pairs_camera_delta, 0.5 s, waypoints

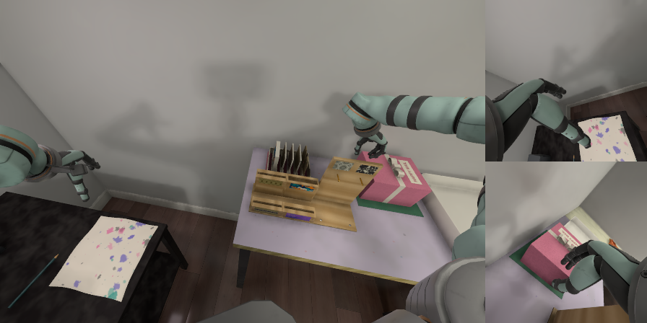R 421 -29 632, 0 63 77, 98 15 -11, 31, tips 12 18 104, 18 61 105, 3 61 105. L -367 46 440, -4 70 72, 31 69 -65, 81, tips 13 10 103, 18 -89 104, 3 -89 105. Base. Camera 577, 4 -69 -72

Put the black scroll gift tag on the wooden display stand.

R: position x=-174 y=+4 z=+36 rotation rx=+16.3 ry=+4.9 rz=-2.9 grip=+1 thumb thumb_x=+0 thumb_y=+0 thumb_z=+0 index index_x=+0 index_y=+0 index_z=+0 middle middle_x=+0 middle_y=+0 middle_z=+0 | L: position x=-1 y=+0 z=+0 rotation rx=+0.1 ry=+0.0 rz=+0.0
